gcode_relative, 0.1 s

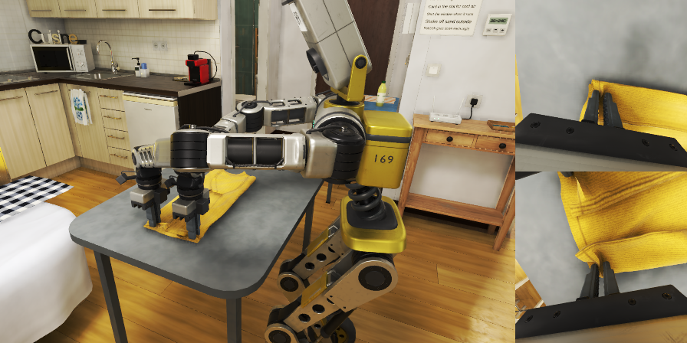R 411 170 17, -1 0 -100, -19 -98 0, 10. L 548 142 16, 0 0 -100, -19 -98 0, 10. Base. Camera 86 857 545, 19 -89 -41, -98 -22 2

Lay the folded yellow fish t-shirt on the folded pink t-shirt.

T1 G91 G1 X0.0 Y-0.1 Z-0.5 A0.0 B0.0 C0.0 S4.8
T2 G91 G1 X-0.3 Y0.4 Z-0.5 A0.0 B0.0 C0.0 S4.9
